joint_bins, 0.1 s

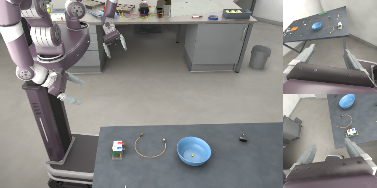R joints 86 25 22 136 71 49 20, 230 -339 285, 69 34 -64, 17 -93 -32, 94. L joints 27 24 44 130 -81 -62 130, 302 94 268, 39 -78 -49, -89 -18 -43, 94. Torso joints 832. Base. Camera 583 -1116 873, -9 80 -59, 99 12 1

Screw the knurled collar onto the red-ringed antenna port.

128 128 128 128 128 128 128 255 128 128 128 128 128 128 128 255 128 143 144 115
